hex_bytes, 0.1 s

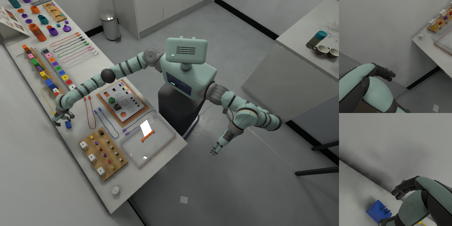R -620 957 381, 0 100 0, -90 0 -44, 50, tips 12 8 105, 20 70 106, 6 70 105. L 272 713 193, 0 100 0, 59 0 81, 81, tips 13 10 103, 18 -89 104, 3 -90 105. Base. Camera 1019, 5 90 44, 100 -6 0

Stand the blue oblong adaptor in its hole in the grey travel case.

7F67FE86780A7F38007A08018128008007ED8008007E9800800800800800800800000800800800800800800800800800800800800
